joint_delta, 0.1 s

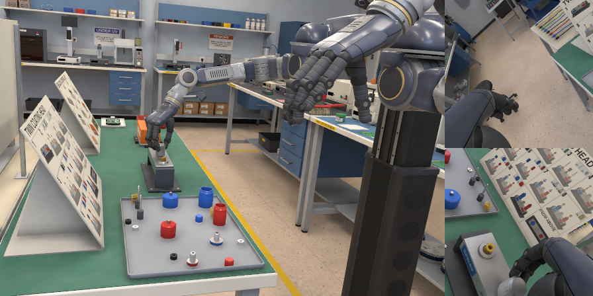R joints 83 83 -100 86 106 -48 -39, 478 -389 969, 0 0 -100, 84 55 0, 22, tips 14 27 124, 24 64 125, 6 64 125, -10 42 57, -22 41 52. L joints 94 89 -45 112 94 -97 18, 361 380 1227, 0 0 -100, -100 0 0, 96, tips 15 12 123, 21 -106 124, 4 -106 125, -13 -107 122, -28 -104 102. Torso joints 641. Base. Camera 664 867 1314, -29 -92 -26, -96 28 8

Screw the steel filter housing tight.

R510560432578371618802485t502512497i498492498m500495498r500501499l500501499 L499502501499501499501500 T499 B500500500
